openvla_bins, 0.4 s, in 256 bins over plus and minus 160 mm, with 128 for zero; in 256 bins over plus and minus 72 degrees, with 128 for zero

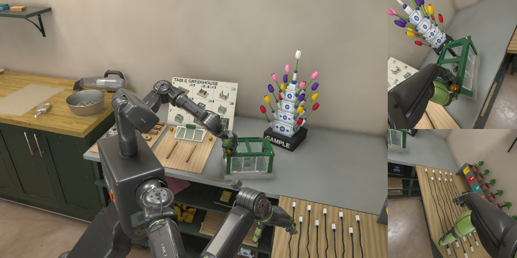R 241 326 1006, 1 85 53, 89 -24 38, 96, tips 15 -12 123, 21 106 124, 4 106 125, -13 107 122, -28 104 102. L 167 107 1530, 1 85 53, -77 34 -53, 18, tips 15 -31 124, 24 -64 125, 6 -62 125, -10 -41 61, -22 -40 55. Base. Camera 1065, -1 -85 -53

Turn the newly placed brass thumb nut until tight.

128 128 128 128 128 128 255 128 128 128 128 128 128 128 128 128 128 128 128 128 128 128 129 129 127 128 130 130 1 132 98 112 126 143 122 127 143 121 128 127 125 128 128 126 128 128 128
